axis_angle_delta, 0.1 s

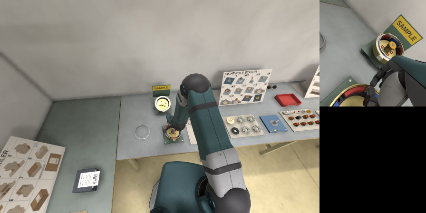R 468 231 869, -1 0 -100, 89 46 0, 0, tips 18 35 106, 19 54 108, 6 44 69. Base. Head 14 55. Camera 10 190 1758, 56 14 -82, 24 -97 0

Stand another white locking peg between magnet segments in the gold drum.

position: 0.0 0.0 -0.1; rotation: 0.73 0.18 0.65 0.1; thumb: 0.0 0.2 -0.1; index: 0.0 -0.1 -0.1; middle: 0.0 0.0 0.0
base: 0.0 0.0 0.0
